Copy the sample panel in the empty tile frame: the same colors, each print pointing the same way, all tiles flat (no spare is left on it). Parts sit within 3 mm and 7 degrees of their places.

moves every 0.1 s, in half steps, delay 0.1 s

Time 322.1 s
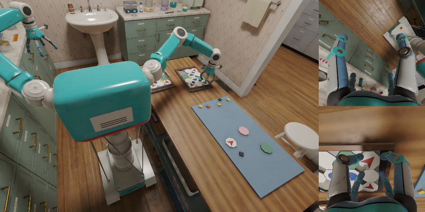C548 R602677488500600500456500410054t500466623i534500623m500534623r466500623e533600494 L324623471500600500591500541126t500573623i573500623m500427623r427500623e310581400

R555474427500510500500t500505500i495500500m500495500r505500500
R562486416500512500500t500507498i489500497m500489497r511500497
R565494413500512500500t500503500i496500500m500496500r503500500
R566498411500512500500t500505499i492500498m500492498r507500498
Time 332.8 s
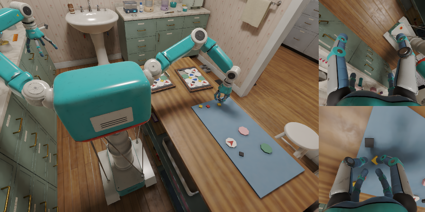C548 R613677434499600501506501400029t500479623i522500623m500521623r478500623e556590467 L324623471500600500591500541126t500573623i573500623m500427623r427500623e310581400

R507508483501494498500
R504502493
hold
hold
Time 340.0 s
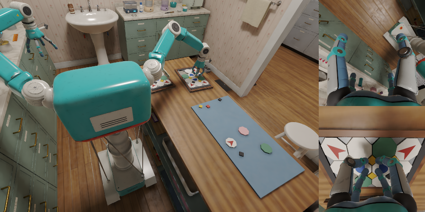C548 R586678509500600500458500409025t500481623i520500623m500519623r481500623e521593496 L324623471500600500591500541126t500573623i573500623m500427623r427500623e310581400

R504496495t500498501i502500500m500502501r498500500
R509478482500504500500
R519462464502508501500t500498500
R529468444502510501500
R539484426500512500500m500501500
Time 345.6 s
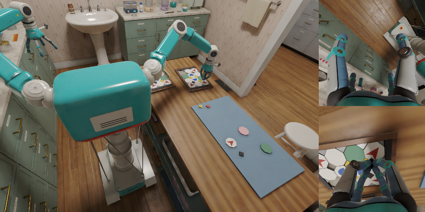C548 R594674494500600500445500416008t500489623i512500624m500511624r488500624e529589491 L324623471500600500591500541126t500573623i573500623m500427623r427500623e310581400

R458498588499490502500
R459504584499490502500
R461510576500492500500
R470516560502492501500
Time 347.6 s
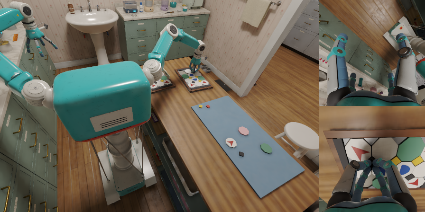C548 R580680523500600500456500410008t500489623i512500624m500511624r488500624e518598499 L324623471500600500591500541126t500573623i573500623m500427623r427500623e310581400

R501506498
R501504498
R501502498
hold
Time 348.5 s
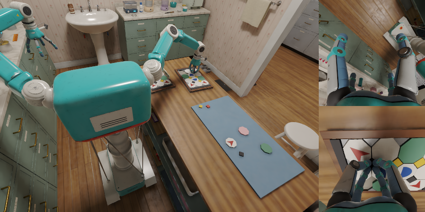C548 R581682523500600500456500410008t500489623i512500624m500511624r488500624e519599499 L324623471500600500591500541126t500573623i573500623m500427623r427500623e310581400

R500484500t500496500i503500499m500504499r497500499
R500482500t500491500i508500500m500509500r492500499
R500482500t500491500i509500500m500510500r491500499
R501486498t500495500i506500500m500507500r494500500
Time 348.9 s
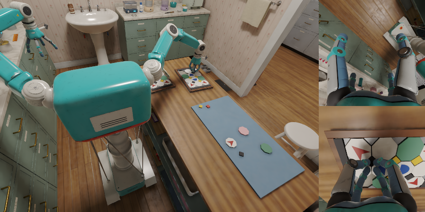C548 R581679523500600500456500410018t500484623i515500623m500515623r485500623e518598499 L324623471500600500591500541126t500573623i573500623m500427623r427500623e310581400

Ri502500500m500502500r498500500
Rr500500501
hold
R501496496t500495500i505500500m500505500r495500500
R504478480500504500500t500486500i514500500m500514500r487500500
R508462459501506498500t500480500i520500500m500520500r480500500
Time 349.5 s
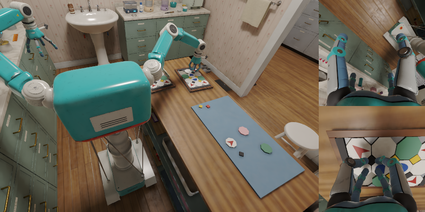C548 R581678523500600500456500410026t500480623i520500623m500520623r480500623e518597499 L324623471500600500591500541126t500573623i573500623m500427623r427500623e310581400

R513468433501508498500
R517484415500508500500t500491500
R520494404500508500500i505500500m500505500
R519496399500510500500
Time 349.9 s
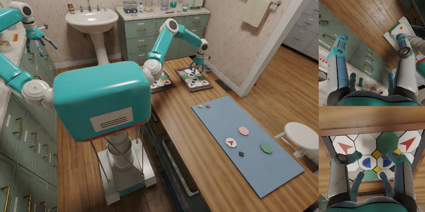C548 R583673510500600500451500413063t500461623i538500623m500538623r462500623e518589496 L324623471500600500591500541126t500573623i573500623m500427623r427500623e310581400

R520496397500510500500
R520498397500508500500
R520498397500508500500
R520496397500510500500
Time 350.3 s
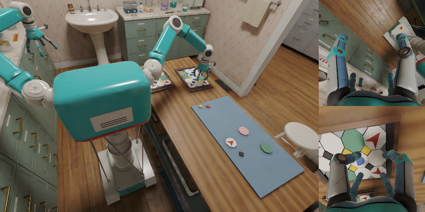C548 R587673487500600500445500416066t500460623i539500623m500539623r460500623e523584491 L324623471500600500591500541126t500573623i573500623m500427623r427500623e310581400

R520498397500510500500
R519498399500508500500
R521498400500508500500
R520498397500510500500
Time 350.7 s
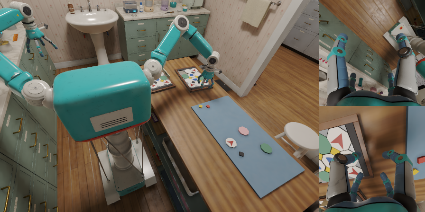C548 R591673465501600500440501420066t500460623i540500623m500540623r460500623e532581485 L324623471500600500591500541126t500573623i573500623m500427623r427500623e310581400

R520498397500510500500
R519496399500508500500
R519498399500508500500
R520498397500510500500
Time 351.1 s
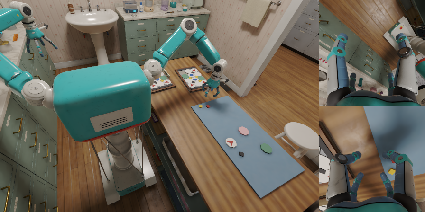C548 R595673442501600500434501424066t500460623i540500623m500540623r460500623e543582478 L324623471500600500591500541126t500573623i573500623m500427623r427500623e310581400

R522498398500510500500
R522498398500508500500
R519498399500508500500
R519498399498510499500
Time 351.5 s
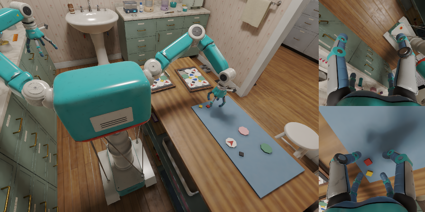C548 R599673420500600501429501429066t500460623i540500623m500540623r460500623e555588468 L324623471500600500591500541126t500573623i573500623m500427623r427500623e310581400

R520498397498510499500
R520498397500508500500
R520498397500508500500
R521498400500510500500
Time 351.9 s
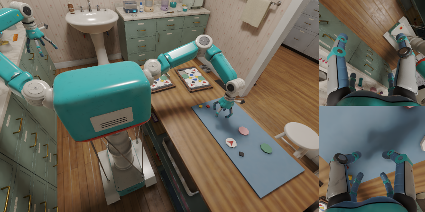C548 R603673397500600500425500434066t500460623i540500623m500540623r460500623e565596455 L324623471500600500591500541126t500573623i573500623m500427623r427500623e310581400

R521498400500510500500
R519500401500508500500
R518512405501508498500
R517522413499510498500
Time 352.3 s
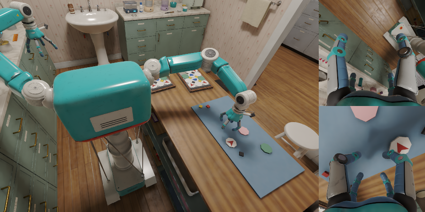C548 R608673375500600500420500440066t500460623i540500623m500540623r460500623e572606437 L324623471500600500591500541126t500573623i573500623m500427623r427500623e310581400

R514524431498508499500
R511522449500506500500
R505516468500506500500
R503508482
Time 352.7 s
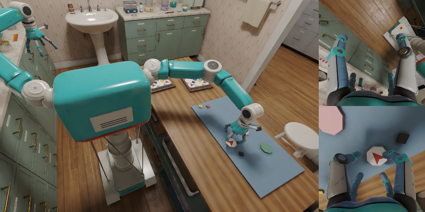C548 R610678359500600500417500444066t500460623i540500623m500540623r460500623e574614421 L324623471500600500591500541126t500573623i573500623m500427623r427500623e310581400

R502502492
hold
hold
hold
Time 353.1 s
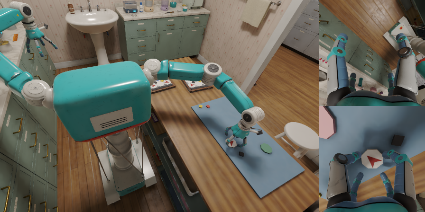C548 R611679357500600500416500446066t500460623i540500623m500540623r460500623e573615419 L324623471500600500591500541126t500573623i573500623m500427623r427500623e310581400

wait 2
R501506498
R501514496
R503518497
R502518499
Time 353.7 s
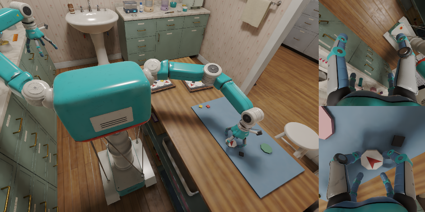C548 R611681357500600500416500446066t500460623i540500623m500540623r460500623e573616418 L324623471500600500591500541126t500573623i573500623m500427623r427500623e310581400

R500512500
R498506499
hold
R501500498
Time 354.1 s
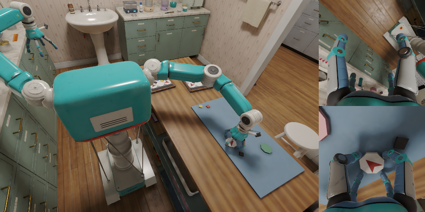C548 R611684357500600500416500446066t500460623i540500623m500540623r460500623e573617417 L324623471500600500591500541126t500573623i573500623m500427623r427500623e310581400

Rt500504500i496500500m500496500r504500500
Rt500512500i488500500m500488500r512500500
R500498500t500512500r512500500
Rt500511500i488500500m500488500r512500500
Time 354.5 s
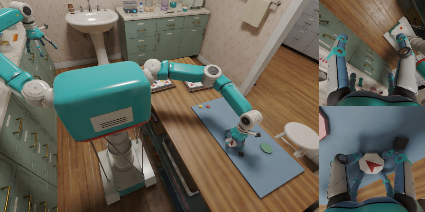C548 R611684356500600500416500446059t500464623i537500623m500537623r463500623e573617417 L324623471500600500591500541126t500573623i573500623m500427623r427500623e310581400

Rt500503498i494500498m500494498r507500497
Rt500507498i489500497m500489497r512500497
Rt500507497i488500496m500489496r512500496
Rt500508498i487500496m500487496r513500496
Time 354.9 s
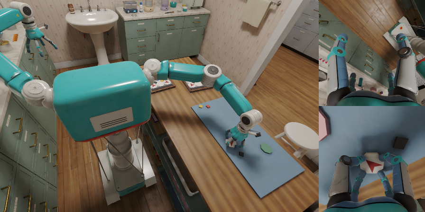C548 R611684356500600500416500446043t500473623i530500623m500529623r470500623e573617417 L324623471500600500591500541126t500573623i573500623m500427623r427500623e310581400

Rt500509497i486500495m500486495r515500495
Ri484500495m500485495r516500495
Rt500510496i483500494m500483494r517500494
Rt500511496i482500493m500482493r519500493
Rt500512496i480500493m500481493r520500493
Rt500513495i479500492m500479492r521500492
Rt500514495i478500491m500478491r522500491
R500500500t500515494i476500490m500477490r524500490
R500490500t500516494i475500490m500475490r525500490
R499478504500498500500t500517493i474500489m500474489r526500489
R494462519500490500500t500518493i473500488m500473488r527500488
R486454540500480500500t500519492i472500487m500472487r529500487
R479456565500472500500i470500486m500471486r530500486
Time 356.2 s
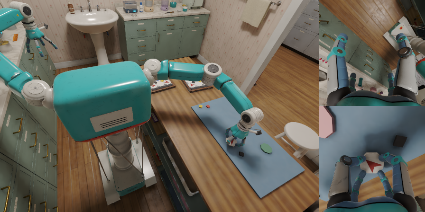C548 R610680358500600500418500443043t500473623i530500623m500529623r471500623e574614420 L324623471500600500591500541126t500573623i573500623m500427623r427500623e310581400

R473462584500466500500t500520491i469500485m500470485r531500485
R468472595502464501500t500521490i468500484m500469484r532500484
R467482599501464502500t500522490i467500483m500467483r533500483
R467490599499466502500
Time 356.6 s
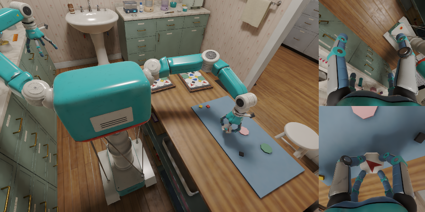C548 R605672375501600500434501425043t500473623i530500623m500529623r471500623e572605439 L324623471500600500591500541126t500573623i573500623m500427623r427500623e310581400

R467496599500466500500
R466498601502464501500
R466498601501464502500
R468498601500466500500
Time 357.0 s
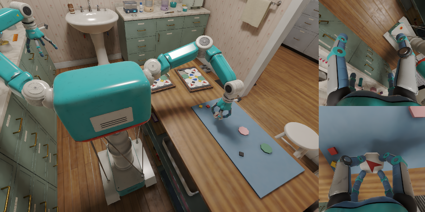C548 R598671398500600500457500410043t500473623i530500623m500529623r471500623e563595458 L324623471500600500591500541126t500573623i573500623m500427623r427500623e310581400

R469496599500466500500
R467496599500464500500
R467498599500464500500
R468498601501466502500
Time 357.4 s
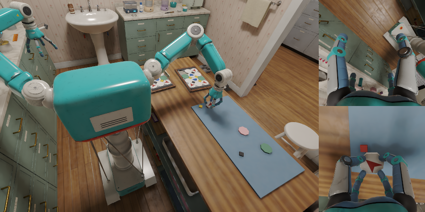C548 R591671420501600500482500402043t500473623i530500623m500529623r471500623e550585472 L324623471500600500591500541126t500573623i573500623m500427623r427500623e310581400

R469498599501466502500
R467498599500466500500e432480540
R467496599500466500500
R469496599500464500500
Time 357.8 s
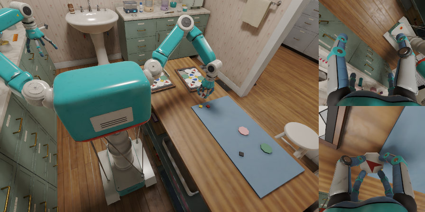C548 R583671443500600500509500400043t500473623i530500623m500529623r471500623e535579482 L324623471500600500591500541126t500573623i573500623m500427623r427500623e310581400

R469498599502464501500
R467498599502466501500
R467498599500466500500
R469498599500466500500
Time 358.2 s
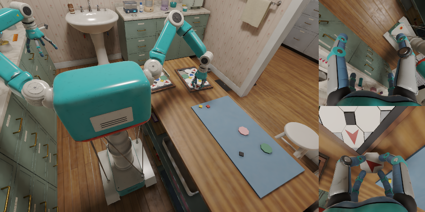C548 R576671465500600500535500406043t500473623i530500623m500529623r471500623e520576487 L324623471500600500591500541126t500573623i573500623m500427623r427500623e310581400

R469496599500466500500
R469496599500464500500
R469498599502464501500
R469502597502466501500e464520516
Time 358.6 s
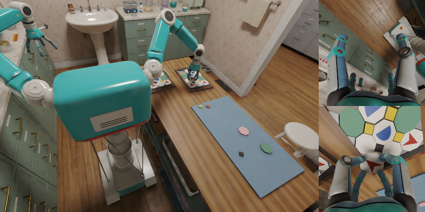C548 R569671488500600500559500419043t500473623i530500623m500529623r471500623e509576491 L324623471500600500591500541126t500573623i573500623m500427623r427500623e310581400

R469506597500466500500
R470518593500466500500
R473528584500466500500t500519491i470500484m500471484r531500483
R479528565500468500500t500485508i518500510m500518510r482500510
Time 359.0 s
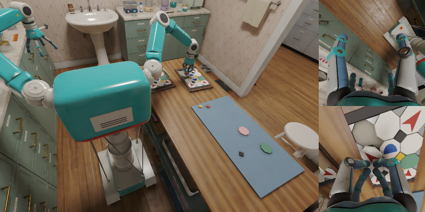C548 R562673510500600500578500438003t500490615i507500613m500506613r493500614e502581495 L324623471500600500591500541126t500573623i573500623m500427623r427500623e310581400

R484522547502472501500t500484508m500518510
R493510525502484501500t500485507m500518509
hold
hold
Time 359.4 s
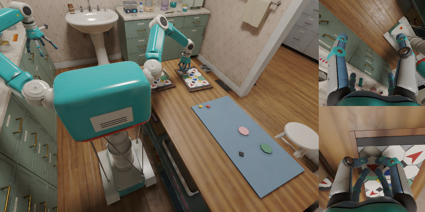C548 R559678521500600500589500454030t500477622i521500622m500521622r479500623e501586498 L324623471500600500591500541126t500573623i573500623m500427623r427500623e310581400

R509486482500500500500t500499500i502500500r498500500
R515476469t500491500i510500500m500510500r490500500
R514482473t500484500i516500500m500516500r484500500
R509492482i515500500r485500500
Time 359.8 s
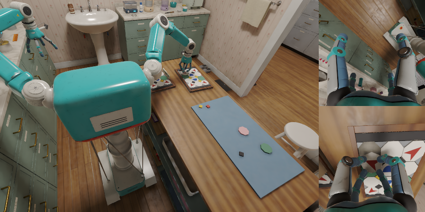C548 R560676518500600500589500455038t500474623i526500623m500526623r474500623e502584497 L324623471500600500591500541126t500573623i573500623m500427623r427500623e310581400

hold
hold
R501498498
hold
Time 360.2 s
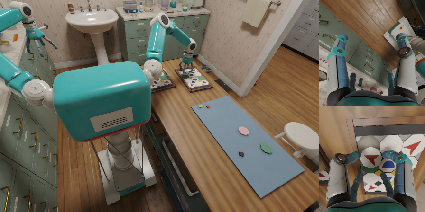C548 R561675516500600500589500454067t500459623i540500623m500540623r460500623e503583496 L324623471500600500591500541126t500573623i573500623m500427623r427500623e310581400

hold
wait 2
R500498500499512498500t500502500i496500500m500497500r504500500
R499498502495526494500t500509498i487500497m500487497r514500497
R498498501495530494500t500503499i495500499m500495499r505500499
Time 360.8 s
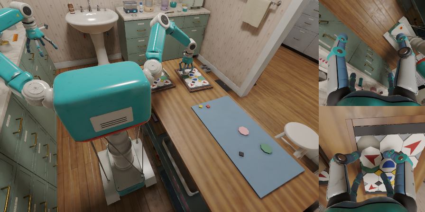C548 R561675516501600500587499451067t500459623i540500623m500540623r460500623e502584496 L324623471500600500591500541126t500573623i573500623m500427623r427500623e310581400

R498500501495530494500t500511498i486500497m500485497r515500497
R499500502495532494500t500497501i505500501m500505501r494500501
R499498502495530494500t500497501r494500501
R499498502495530494500i508500502m500509502
